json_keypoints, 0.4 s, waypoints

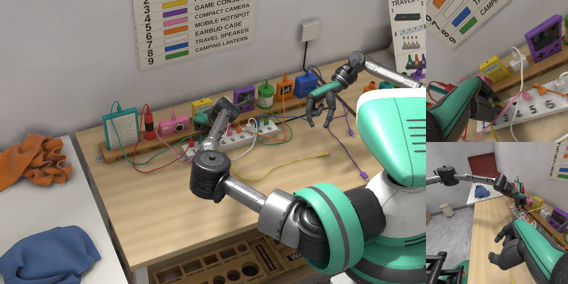R 502 -83 174, -62 35 -71, 50 87 0, 14, tips 15 26 124, 15 67 125, 7 44 74, -10 40 66, -21 39 60. L 707 183 60, 5 -3 -100, -98 -18 -5, 0, tips 13 -39 124, 16 -56 126, 7 -45 63, -10 -43 56, -22 -42 51. Base. Camera -593 770 1324, 67 -31 -67, -41 -91 1
{"right": {"points": [576.3, -124.6, 259.1, 494.1, -97.2, 174.4, 510.8, -67.8, 174.3], "thumb": [15.2, 26.5, 124.5], "index": [15.2, 66.9, 125.0], "middle": [6.6, 43.6, 74.2], "ring": [-9.6, 40.4, 65.6], "little": [-21.1, 39.3, 59.5]}, "left": {"points": [700.2, 186.0, 179.6, 696.9, 181.0, 59.3, 716.5, 184.6, 60.3], "thumb": [12.6, -38.8, 124.3], "index": [16.2, -55.6, 126.2], "middle": [6.7, -45.2, 62.9], "ring": [-9.8, -42.8, 56.1], "little": [-22.2, -42.0, 50.9]}, "base": [0.0, 0.0, 0.000]}

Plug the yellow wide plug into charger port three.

{"right": {"points": [577.6, -124.2, 258.5, 495.3, -96.7, 173.9, 512.0, -67.6, 173.8], "thumb": [15.3, 26.2, 124.5], "index": [15.0, 66.6, 125.0], "middle": [5.8, 43.4, 73.6], "ring": [-9.7, 40.4, 65.5], "little": [-20.8, 39.3, 59.6]}, "left": {"points": [700.2, 187.0, 164.6, 696.2, 182.4, 44.4, 715.8, 185.9, 45.2], "thumb": [18.0, -67.6, 110.8], "index": [22.1, -26.1, 111.3], "middle": [6.7, -45.1, 63.4], "ring": [-9.9, -43.0, 56.1], "little": [-22.0, -42.1, 50.9]}, "base": [-0.1, -0.1, 0.000]}
